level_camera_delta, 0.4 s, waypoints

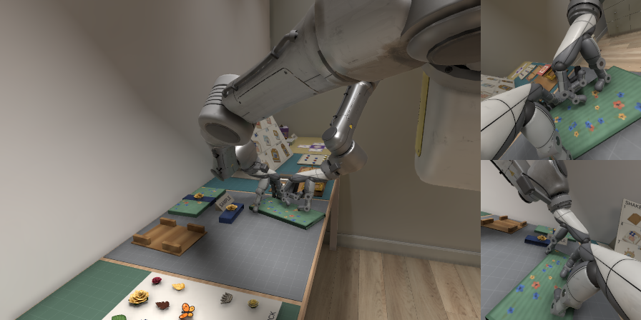R 150 405 888, -34 93 -16, -77 -17 61, 12, tips 16 30 122, 18 71 124, 7 47 80, -11 44 71. L 80 408 937, 1 100 1, -69 2 -72, 104, tips 9 11 133, 25 -110 135, 7 -111 136, -11 -110 131. Camera 426, -1 27 96, 100 4 0

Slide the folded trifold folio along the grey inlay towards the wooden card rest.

R501500501500500500499t500500500i500500499m500500500r500500500 L502502502500500500486t498489502i500502500m500501500r500501500
